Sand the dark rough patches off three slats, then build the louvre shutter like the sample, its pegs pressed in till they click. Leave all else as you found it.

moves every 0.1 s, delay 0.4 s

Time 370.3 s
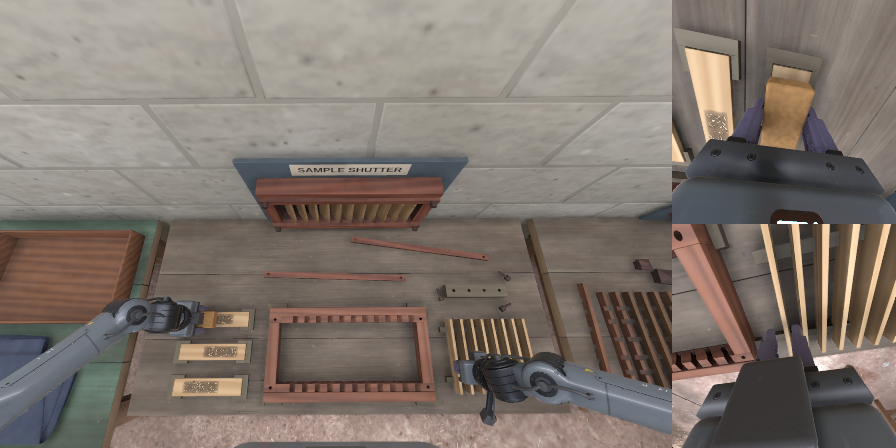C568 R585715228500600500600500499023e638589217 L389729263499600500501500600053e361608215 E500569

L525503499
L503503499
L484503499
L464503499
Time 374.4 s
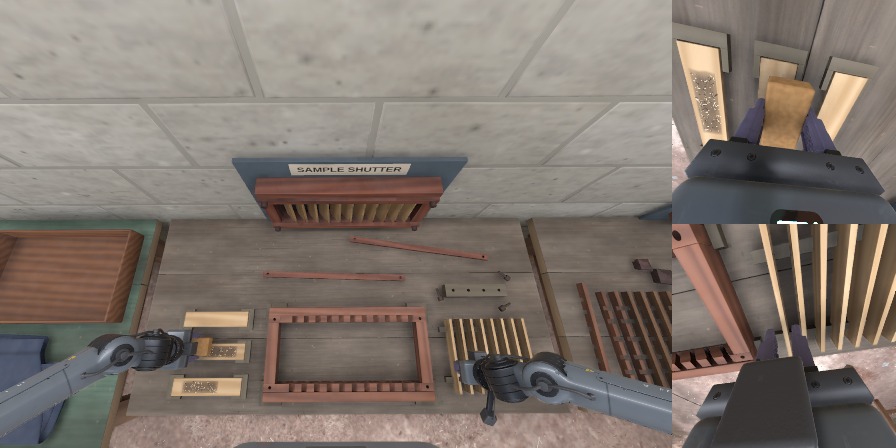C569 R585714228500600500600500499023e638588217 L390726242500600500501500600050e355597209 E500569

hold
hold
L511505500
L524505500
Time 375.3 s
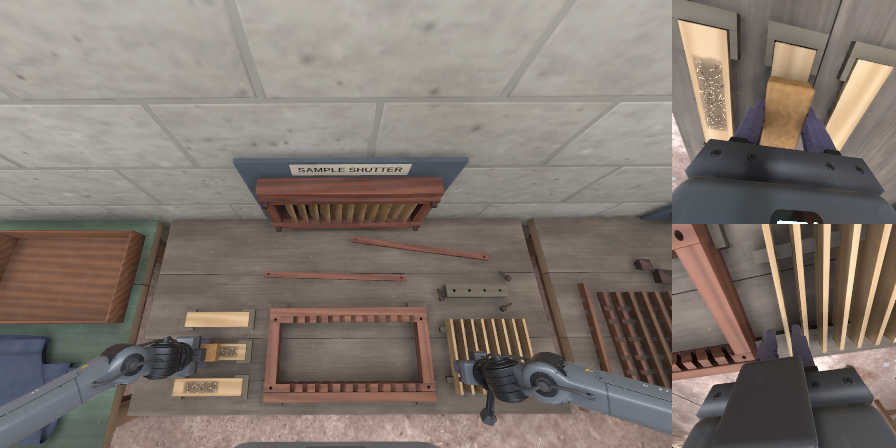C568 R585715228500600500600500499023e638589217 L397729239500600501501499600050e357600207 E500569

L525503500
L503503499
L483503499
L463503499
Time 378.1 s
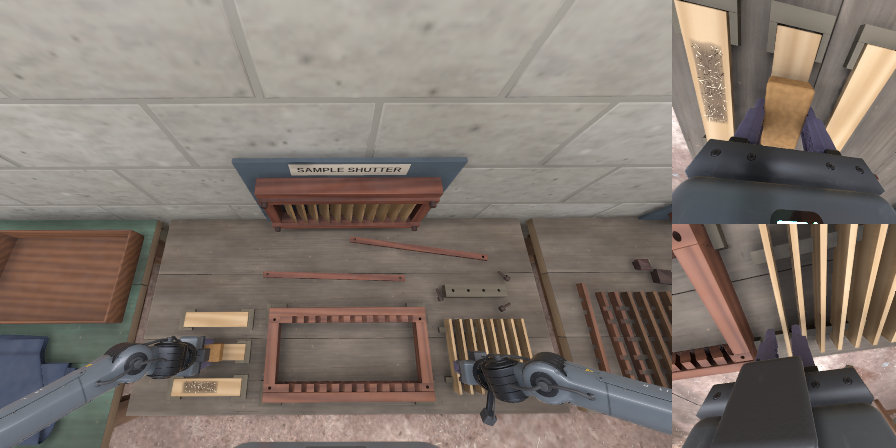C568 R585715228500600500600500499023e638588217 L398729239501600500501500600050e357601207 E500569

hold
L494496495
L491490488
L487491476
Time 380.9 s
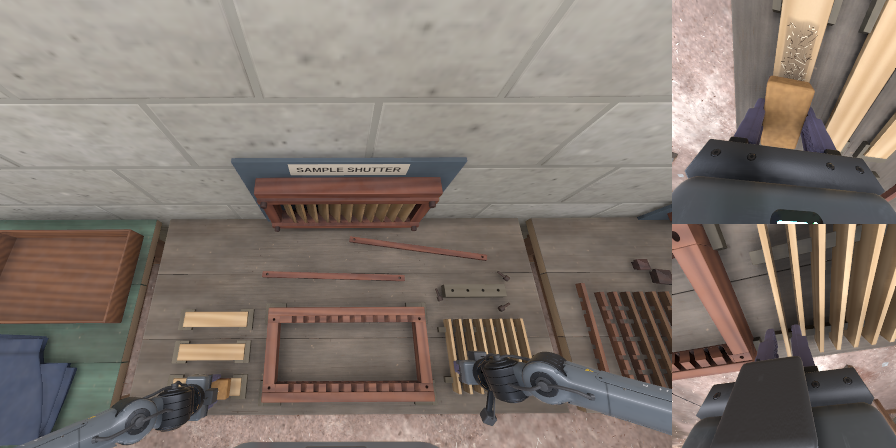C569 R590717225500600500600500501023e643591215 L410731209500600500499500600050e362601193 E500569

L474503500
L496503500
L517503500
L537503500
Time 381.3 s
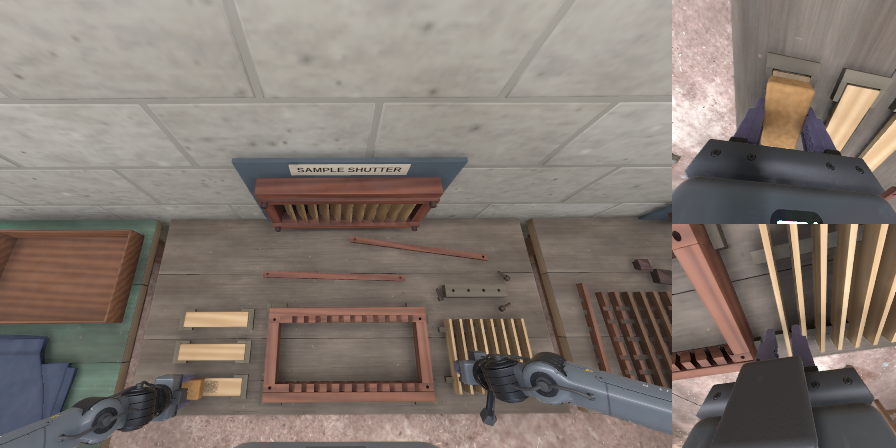C568 R585715228500600500600500499023e638588217 L385729215501600500501500600050e353590203 E500569

L549503500
L551503501
L548503501
L538503500
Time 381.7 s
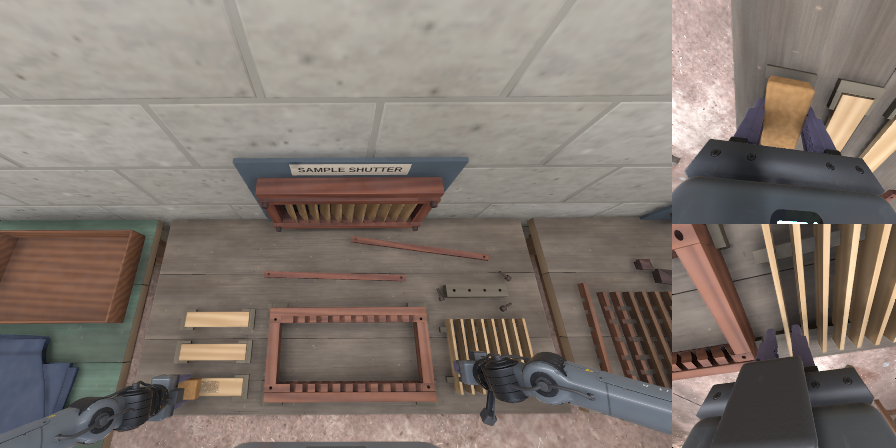C568 R584715228500600500600500499023e638588217 L384729215500600500501500600050e353589203 E500569

L525503500
L503503500
L483503500
L463503500
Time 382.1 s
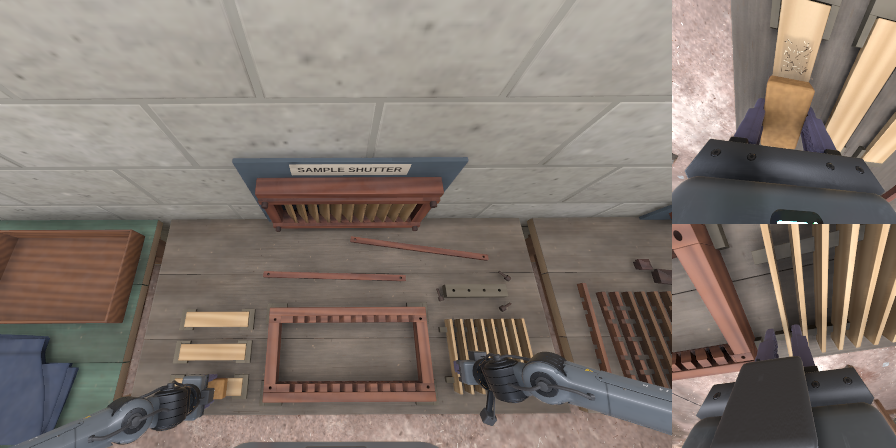C568 R585715228500600500600500499023e638589217 L406729215500600500501500600050e357598200 E500569

L450503500
L448503500
L452503500
L461503500
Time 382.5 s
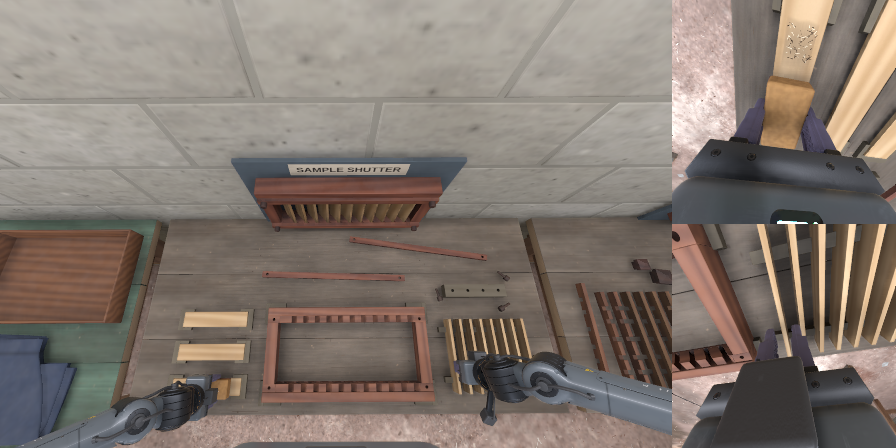C569 R590717225500600500600500501023e643591215 L410731209500600500499500600050e362601193 E500569

L472503500
L485503500
hold
hold
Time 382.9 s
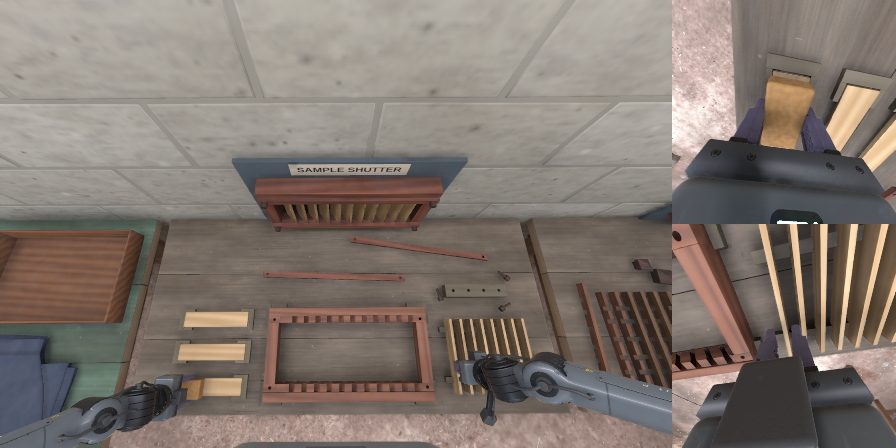C568 R585715228500600500600500499023e638588217 L387729215501600500501500600050e353590203 E500569

hold
L498496506
L501490514
L508491528500501501500
L513495539500502500500
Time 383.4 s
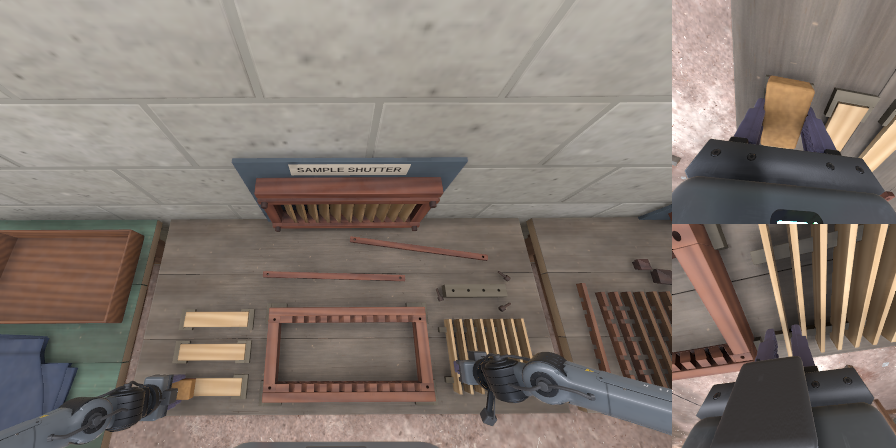C568 R585714228500600500600500499023e638588217 L380729215501600500501500600050e353588204 E500569

L515498545500502500500
L515500546500503500500
L515500547
L516500547500502500500
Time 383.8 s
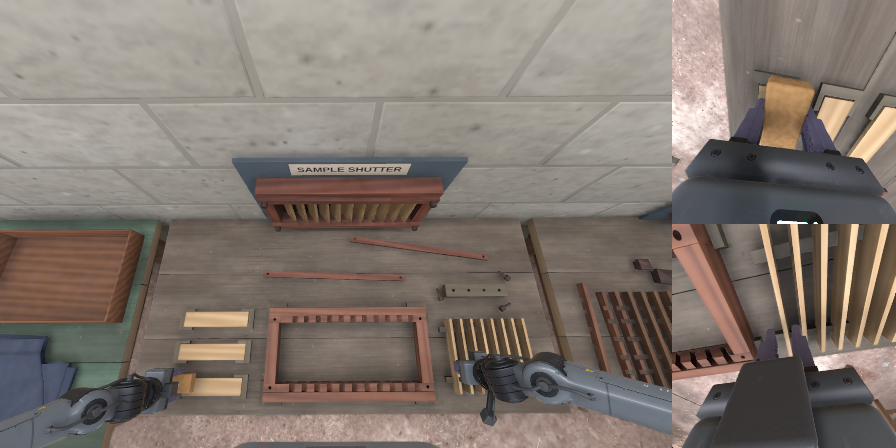C569 R585714228500600500600500499023e638588217 L381726222500600500502500600050e352587206 E500569

L516500547500502500500
L515500546500502500500
L515500547500502500500e514525522
L515500547500502500500
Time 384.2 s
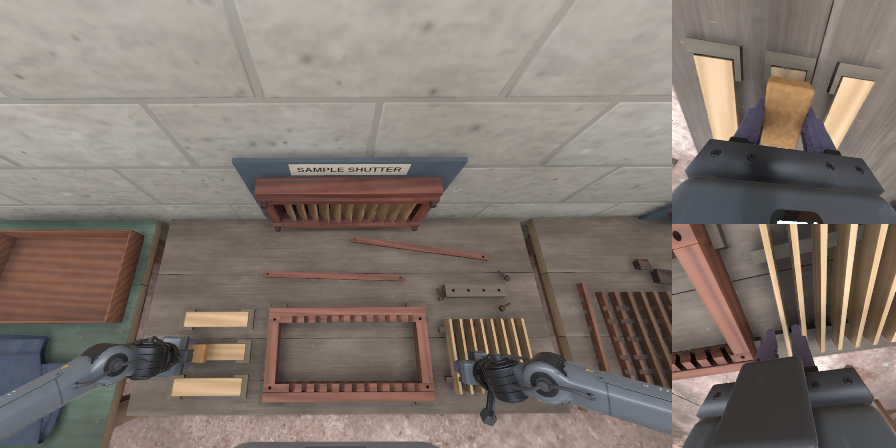C569 R585714228500600500600500499023e638588217 L388725242500600500505500600050e355595209 E500569

L515499547500502500500
L516500545500503500500
L516500546
L515501544500502500500
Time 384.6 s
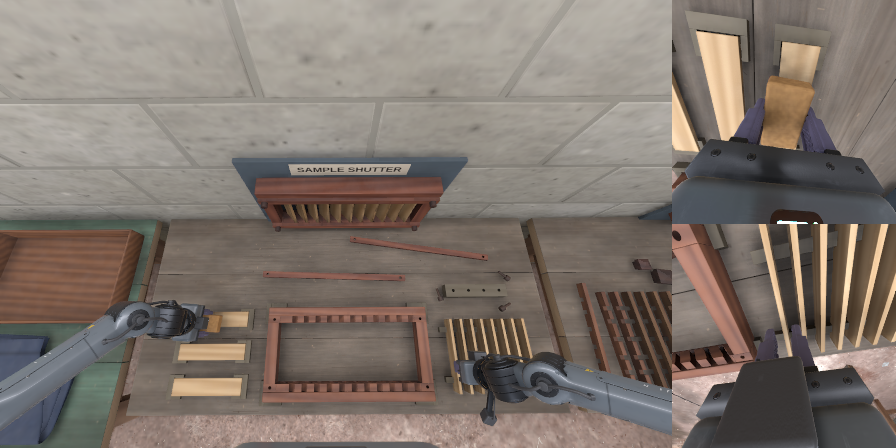C569 R585714228500600500600500499023e638588217 L396726263500600500508500600050e361607216 E500569

L511507535
L507513523500501501500
L504516511
L501514504
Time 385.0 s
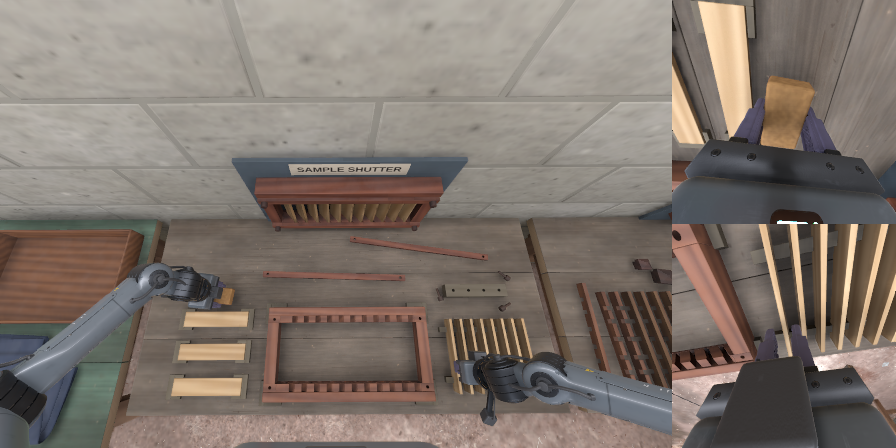C569 R585714228500600500600500499023e638588217 L403725283500600500512500599050e370617228 E500569

L499508500
hold
L500501499
hold
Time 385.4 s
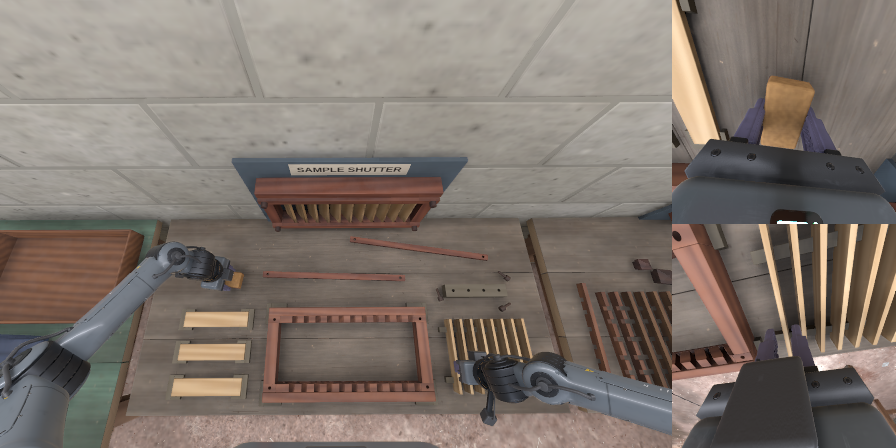C568 R585714228500600500600500499023e638588217 L407729294500600500514500599050e378623236 E500569

L500501499500500500515
hold
hold
hold
L500498501
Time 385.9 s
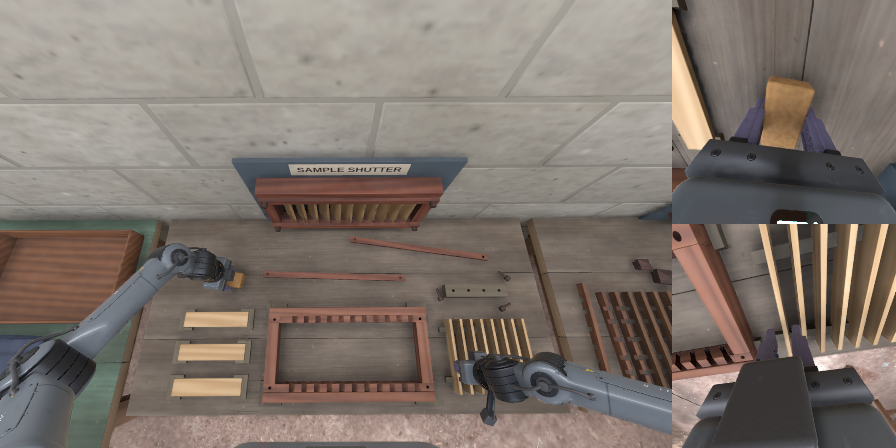C568 R585714228500600500600500499023e638588217 L407732295500600500514500599050e379623236 E500569

L500488500
L499478498
L493477485500498500500
L487480470500497500500
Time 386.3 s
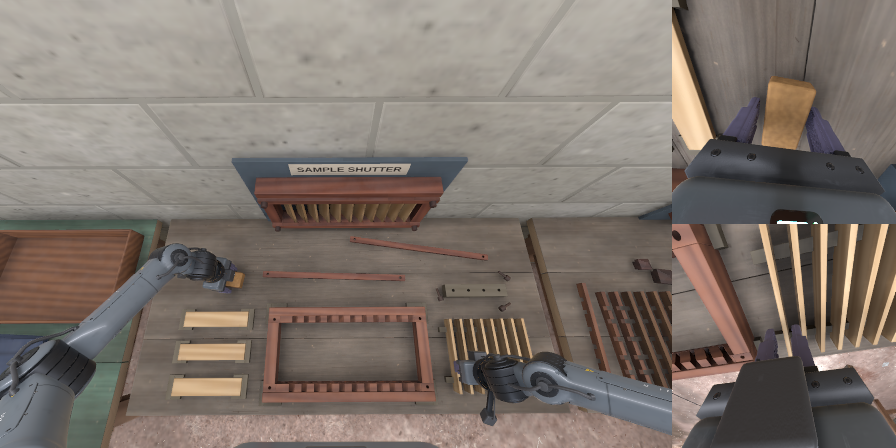C569 R585714228500600500600500499023e638588217 L407732294500600500514500599065e379623236 E500569

L482488459500496500500
L481494455500495500500
L481497455500495499500
L482498458500495499500
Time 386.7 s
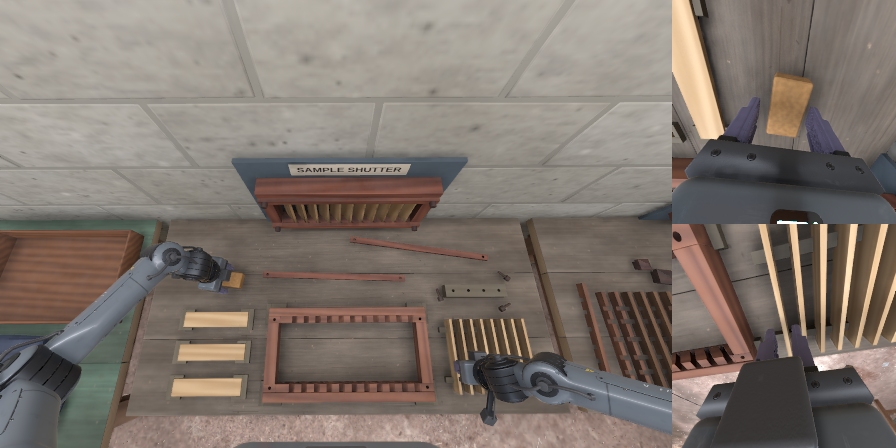C568 R585714228500600500600500499023e638588217 L406725292500600500512500599065e374620233 E500569

L486498468500496500500
L491499479500498500500
L496500490
L499500497499499500500
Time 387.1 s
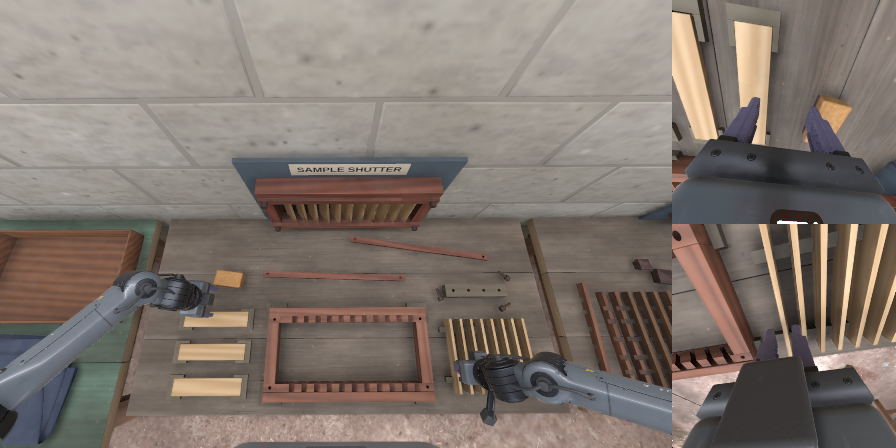C569 R585714228500600500600500499023e638588217 L397721273500600500505500600065e363609220 E500569

hold
L500500501500500500500
hold
hold
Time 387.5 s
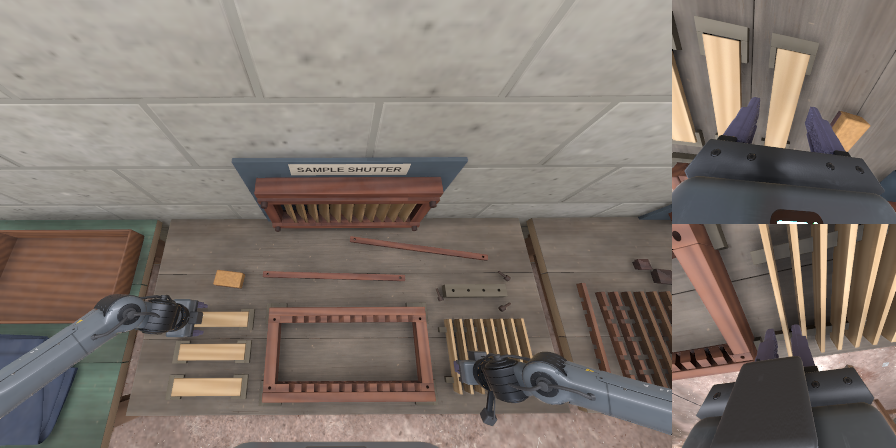C569 R585714228500600500600500499023e638588217 L393720263500600500501500600065e358602215 E500569

hold
L508507500
L515514500
L518520501
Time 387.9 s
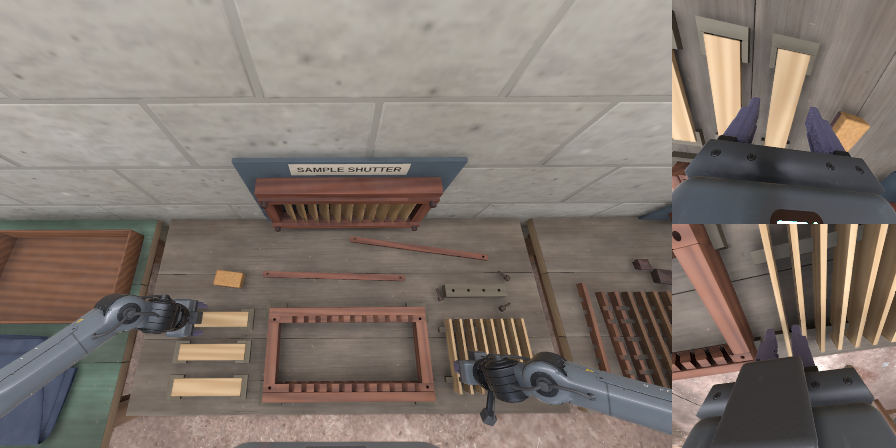C568 R585714228500600500600500499023e638588217 L393720263500600500501500600065e358603215 E500569

L515522501
L509520500
L503516500
L500509500
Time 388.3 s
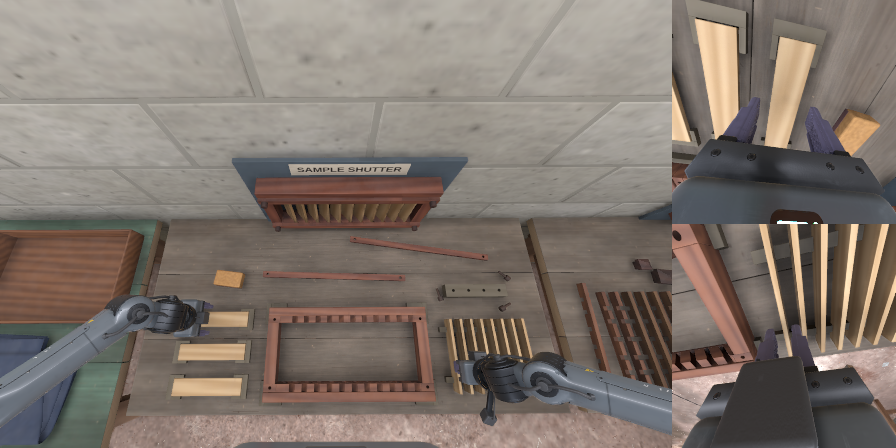C569 R585714228500600500600500499023e638588217 L397724263500600500501500600065e360606215 E500569

hold
hold
L500500500500500500460
L500500500500500500460
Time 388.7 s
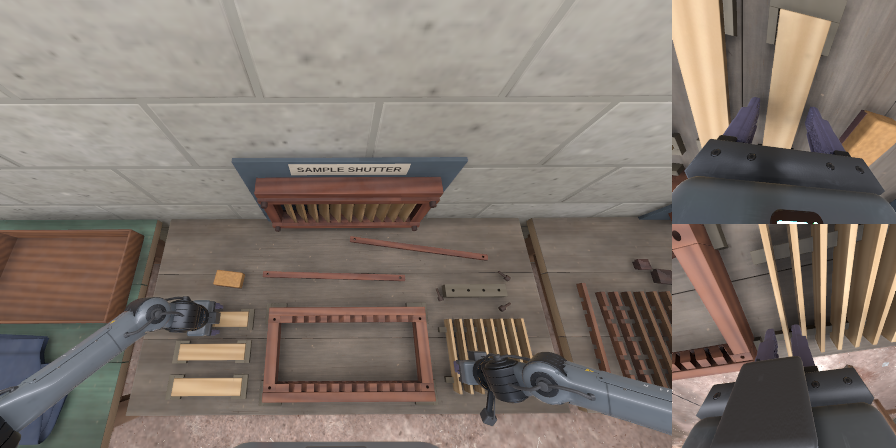C569 R585714228500600500600500499023e638588217 L400733263500600500501500600065e365614216 E500569

L500500500500500500460
hold
L500500500500500500460
L500500500500500500490
L500500500500500500490
L500500500500500500490
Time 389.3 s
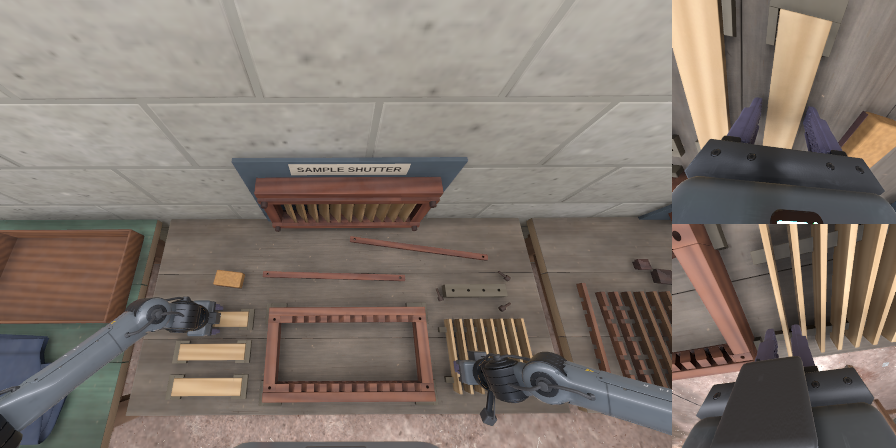C569 R585714228500600500600500499023e638588217 L400733263500600500501500600052e365614216 E500569

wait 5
L502489499
L507478499499498499500
L520474496497494497500
L537475494496491495500
L546479492495489494500
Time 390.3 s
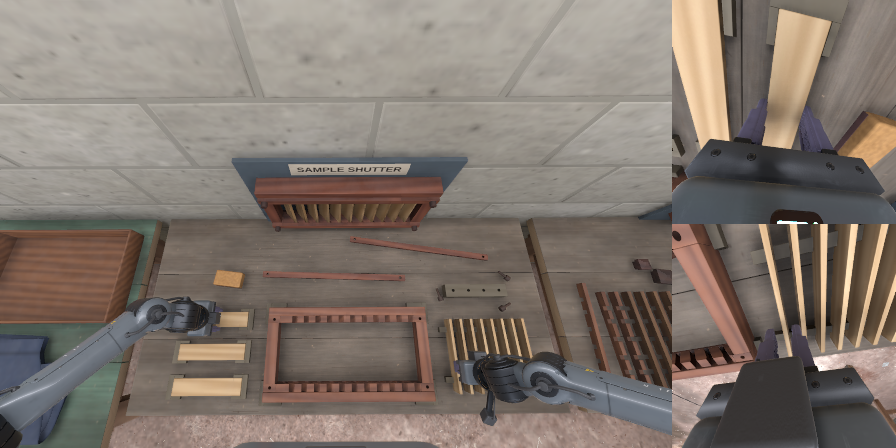C569 R585714228500600500600500499023e638588217 L400732263500600500501500600045e365614216 E500569

L548481492494488494500
L549482492494487494500
L550484493494487493500
L550486492494487493500
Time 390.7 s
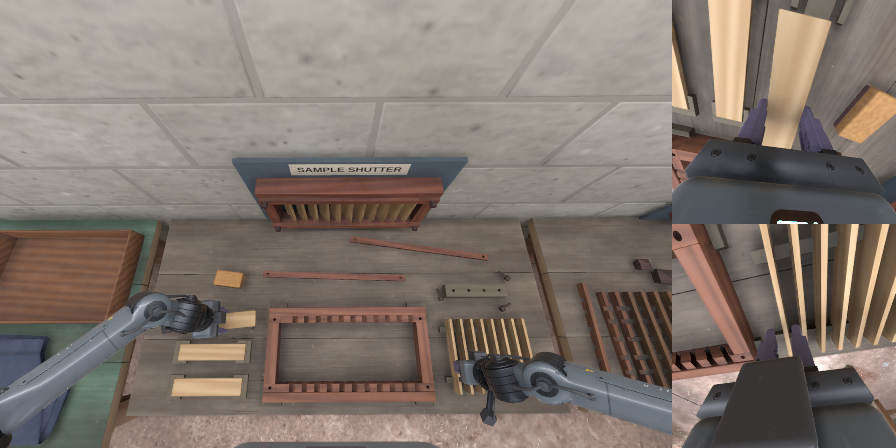C568 R585714228500600500600500499023e638588217 L409722261504600497493504600045e364612216 E500569

L551488492494487493500
L552491492494487493500
L552492492494487493500
L552494493494486493500
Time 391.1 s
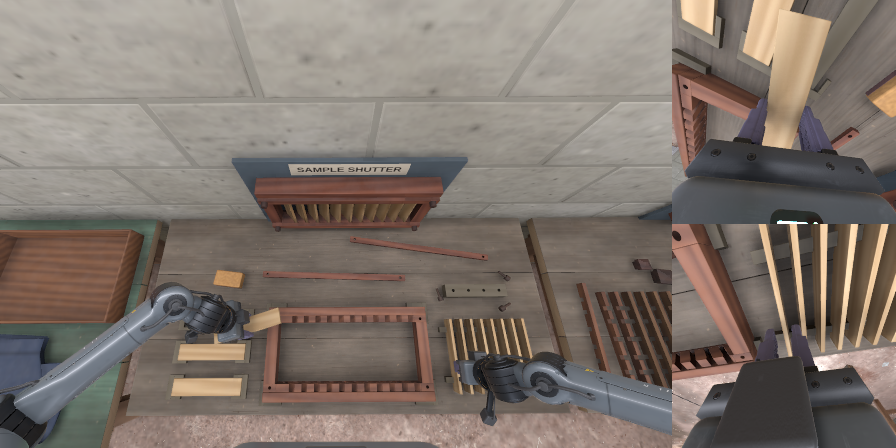C569 R585714228500600500600500499023e638588217 L434713257517598489472515595045e369619217 E500569

L552495493494486493500
L552495492494487493500
L552495492494487493500
L552496492494486493500
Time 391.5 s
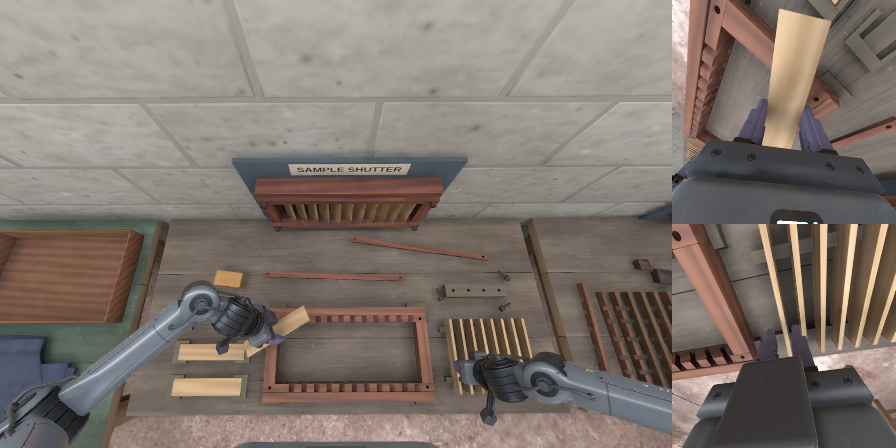C568 R585714228500600500600500499023e638588217 L457709253529594485456527585045e378628219 E500569

L552495493494486493500
L552495493494487493500
L552495493494487493500
L552496493495486493500
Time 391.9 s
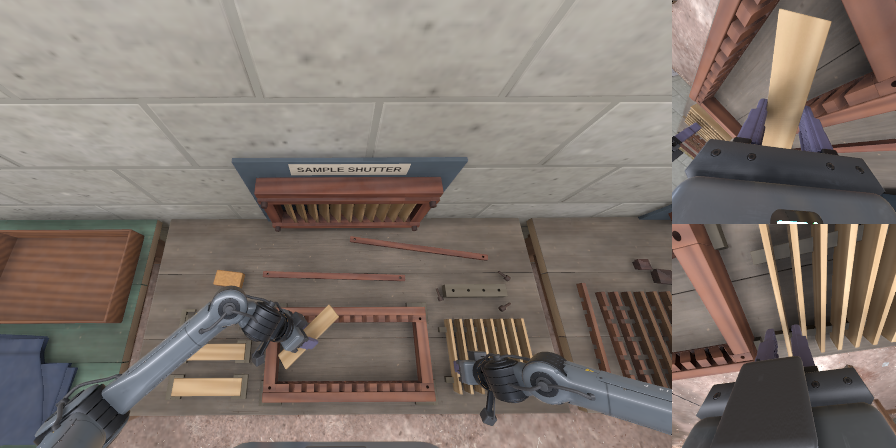C568 R585714228500600500600500499023e638588217 L480707249542589483443540571045e390636218 E500569

L551497493495486493500
L551498494494486493500
L552501494494486493500
L551504493495487493500
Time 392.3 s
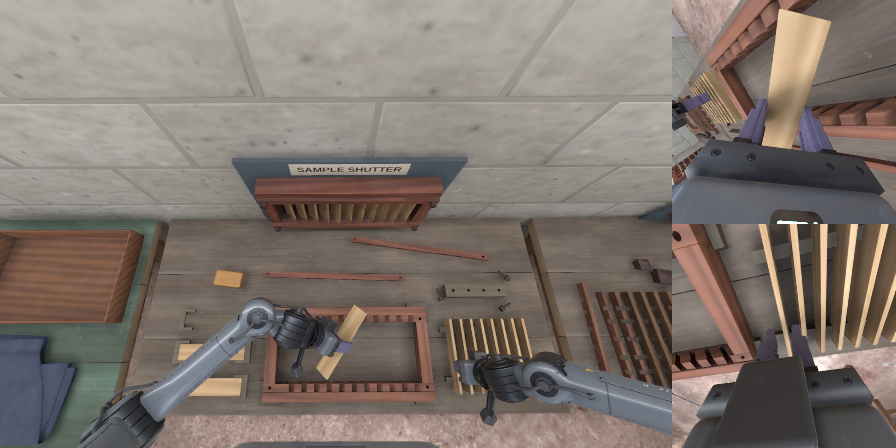C568 R585714228500600500600500499023e638588217 L504705245554583485434553554045e403643213 E500569

L551506494495487493500
L550509494494486493500
L549511494495486493500
L546513495495488494500
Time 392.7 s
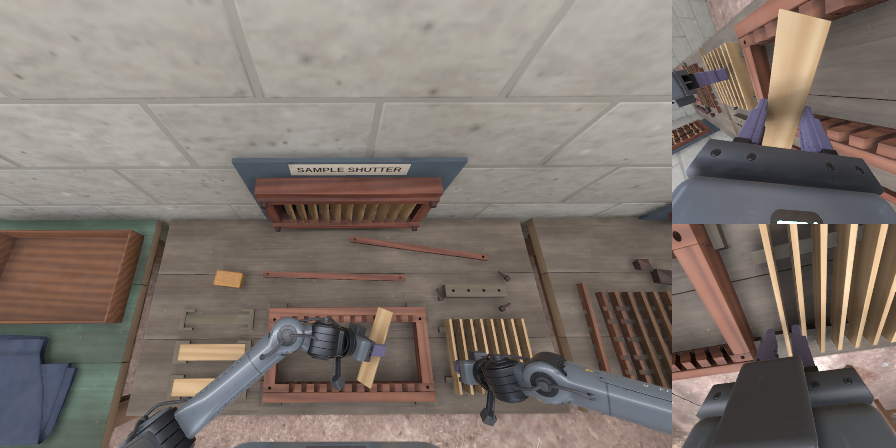C568 R585714228500600500600500499023e638588217 L527705242565575491431564533045e416647206 E500569

L540516495496489495500
L525518498498493496500
L510518498499497498500
L501512498
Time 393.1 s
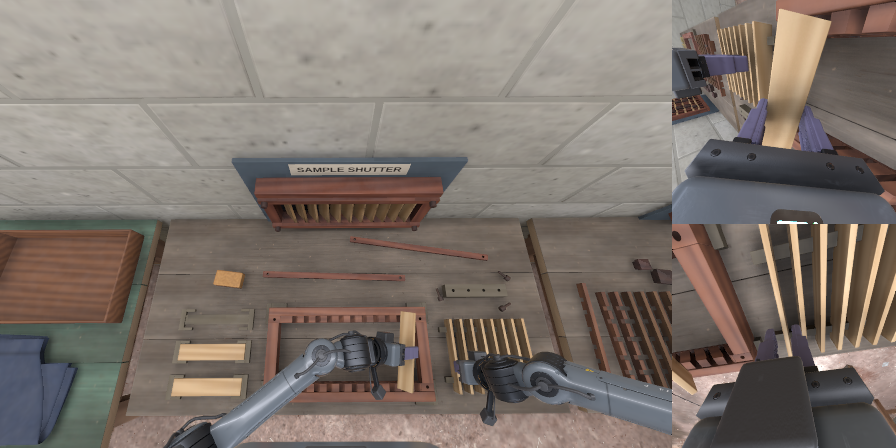C568 R585714228500600500600500499023e638588217 L549709239574567498433573513045e431649200 E500569

L499505495
L500504495498500500500
L499506499496500500500
L498508500
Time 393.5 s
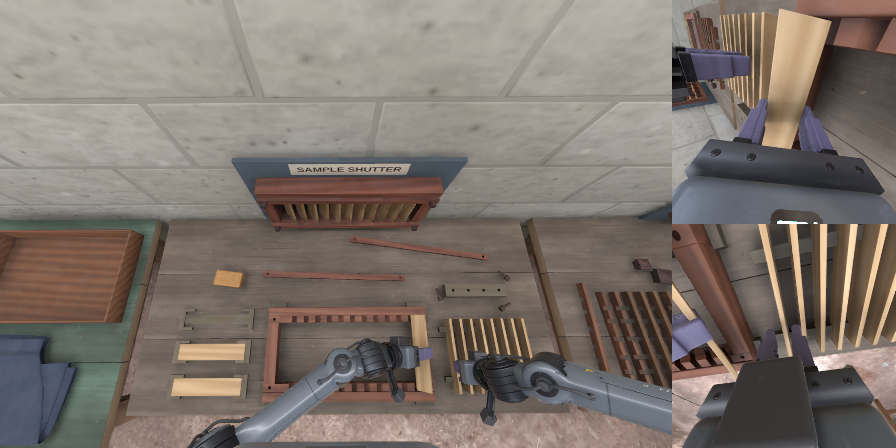C569 R585714228500600500600500499023e638588217 L559716238577564502436577505045e442648199 E500569

L496507501498500500500
L496504501
hold
hold
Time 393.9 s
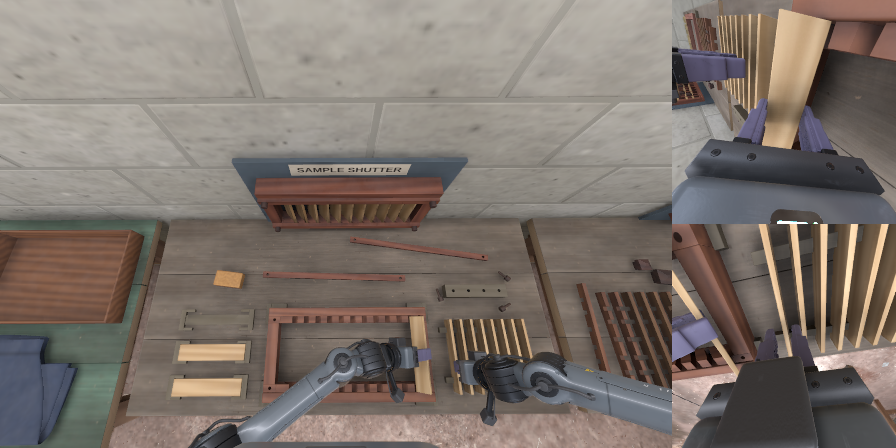C568 R585714228500600500600500499023e638588217 L559719237577564501436577502045e443648199 E500569

L495506500
L490512500
L487514500
L489512500
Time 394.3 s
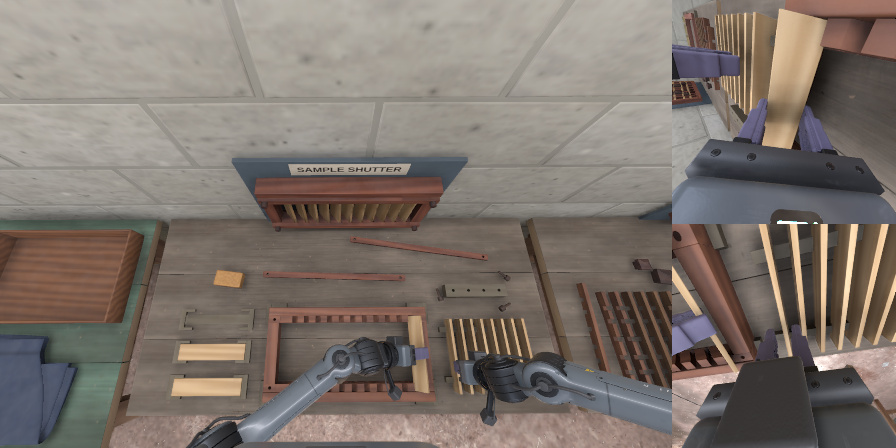C568 R585714228500600500600500499023e638588217 L558720237577564500436577501045e443648200 E500569

L493507501
hold
hold
L499500501500500500510
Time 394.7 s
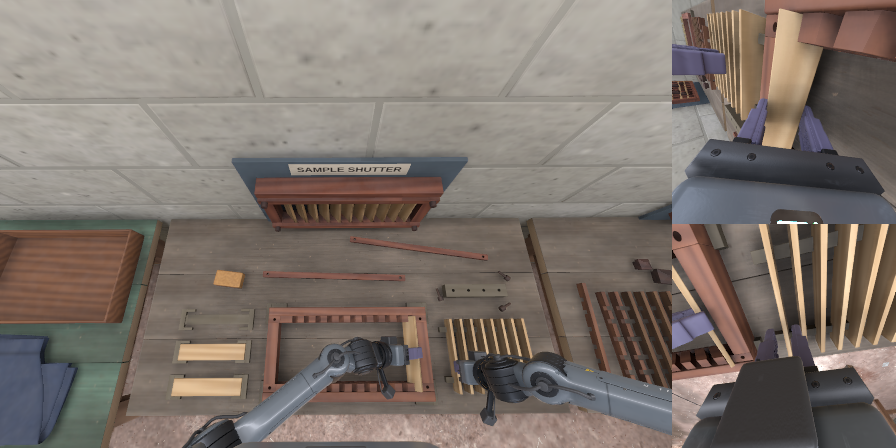C568 R585714228500600500600500499023e638588217 L554725237577564499436577501045e442648200 E500569

L499500500500500500506
L500500500
hold
L496501500
L490499500
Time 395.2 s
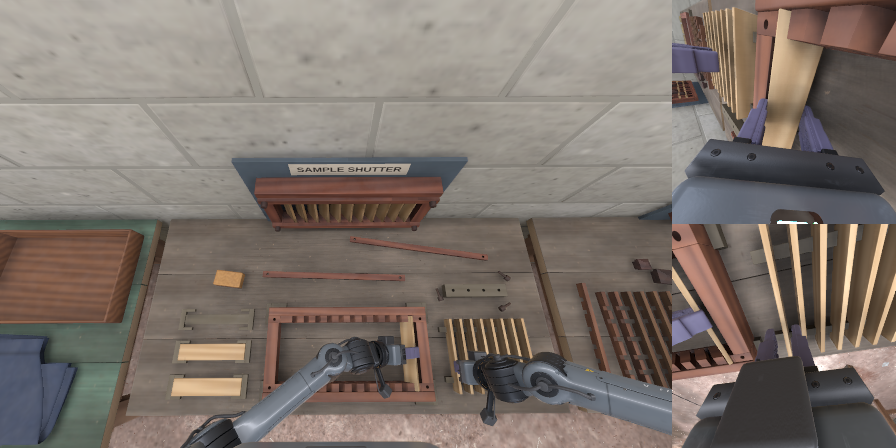C569 R585714228500600500600500499023e638588217 L553726237577564499436577501045e441648201 E500569

L485492500
L483481499500501501500
L477476499501503502506
L467479499503507503500
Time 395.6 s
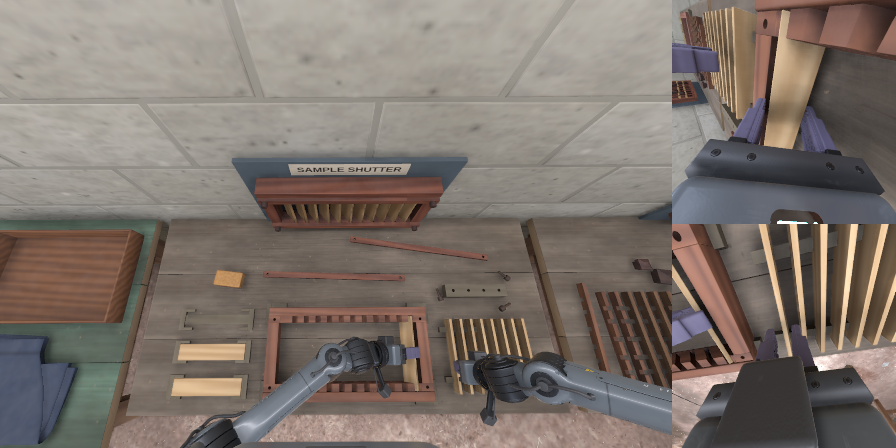C569 R585714228500600500600500499023e638588217 L552726237577564499436577501051e441648201 E500569

L457484499505511505512e461497504
L451488499506513506500
L450491498506514506507
L450494498506515506500
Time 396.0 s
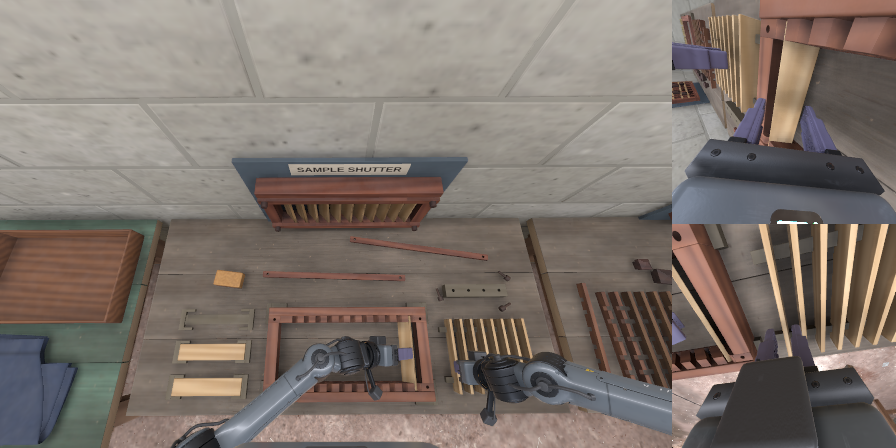C569 R585714228500600500600500499023e638588217 L544719237576565498435576503051e432648197 E500569

L449495499507515507500
L448496500507515507500
L448498498506515507500
L448500499506514507500
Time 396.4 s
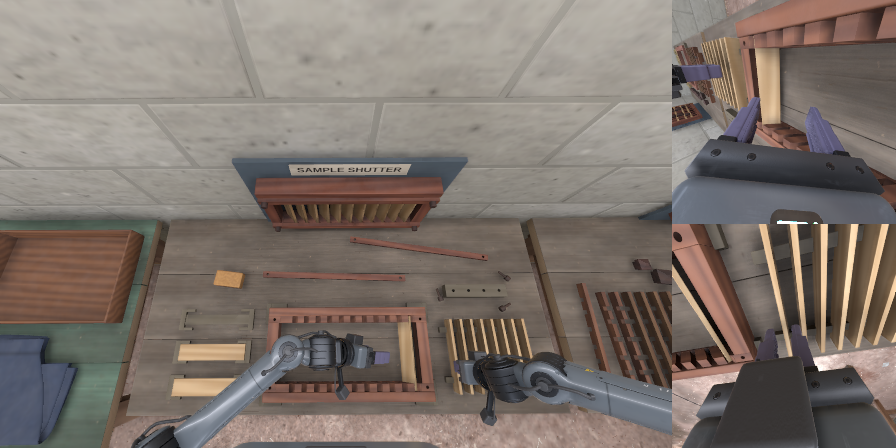C568 R585715228500600500600500499023e638588217 L523714237569572491431569522065e414646199 E500569

L448501500506514506500
L448501499506515507500
L448501499506515507500
L448501500507514507500
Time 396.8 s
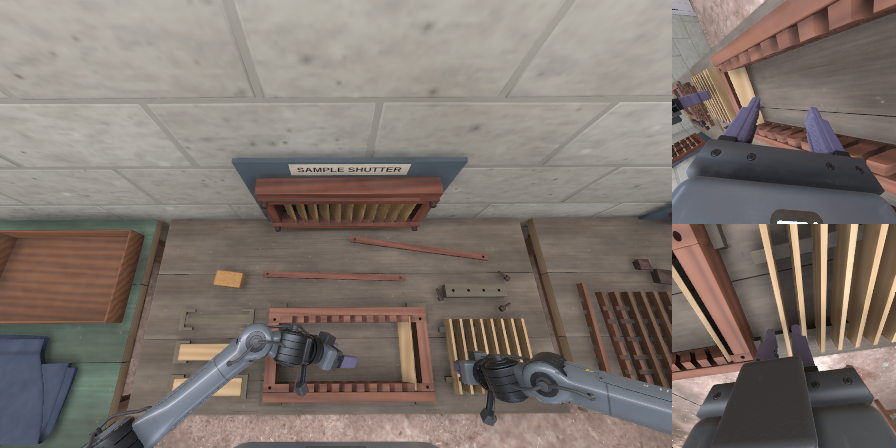C569 R585714228500600500600500499023e638588217 L503712237560579485431560542065e399641204 E500569

L448501500507514507500
L448501499506514507500
L448502500506515507500
L448501500506515507500
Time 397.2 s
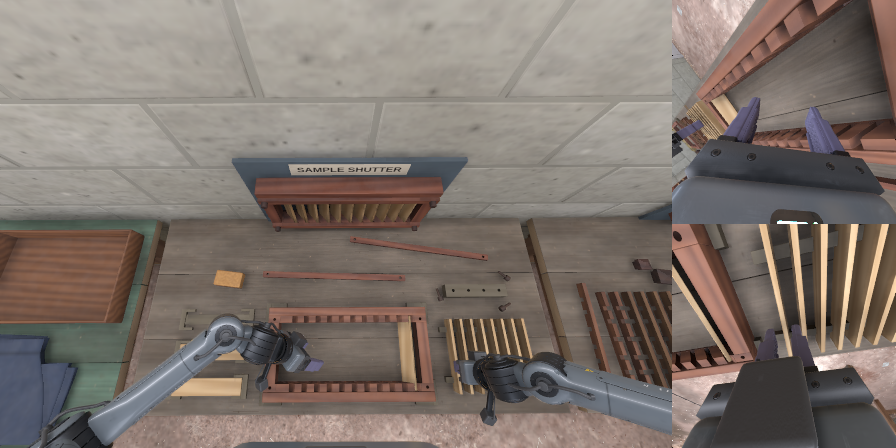C568 R585714228500600500600500499023e638588217 L476712237546587481439546564065e385633208 E500569

L448502500507514507500
L448503501507514506500
L448504501506514507500
L448506501507514507500
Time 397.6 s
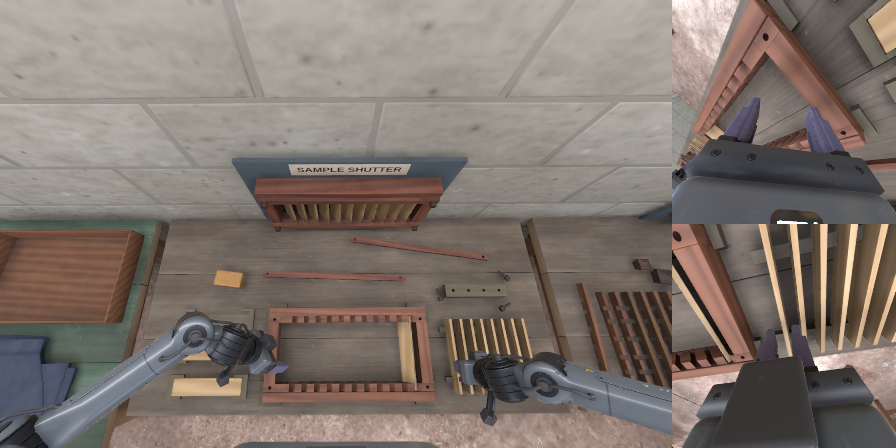C568 R585714228500600500600500499023e638588217 L453712237532593482451532581065e372623209 E500569

L448507500507514507500
L448508500506514507500
L450509502506514506500
L453510502506513506500
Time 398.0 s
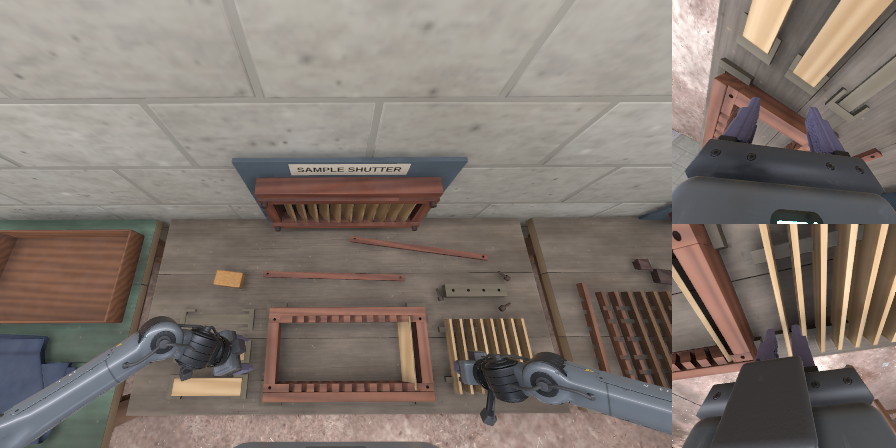C569 R585715228500600500600500499023e638588217 L429714238519597487468519593065e362609209 E500569

L460509500506511506500
L471506500504508504500
L483504500502505502500
L493502501
